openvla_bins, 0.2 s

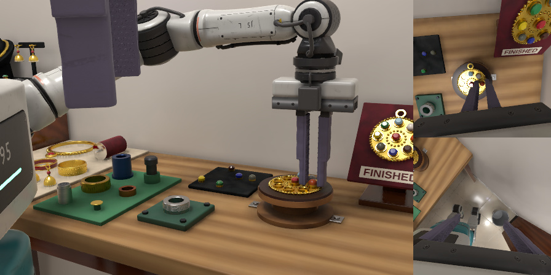R -62 -44 299, 3 97 24, 5 24 -97, 128. L 179 67 782, 3 97 25, 90 8 -42, 18. Base. Camera 331, -3 -97 -24

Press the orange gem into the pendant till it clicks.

128 128 128 128 128 128 255 128 122 127 128 128 128 36 128 128 128
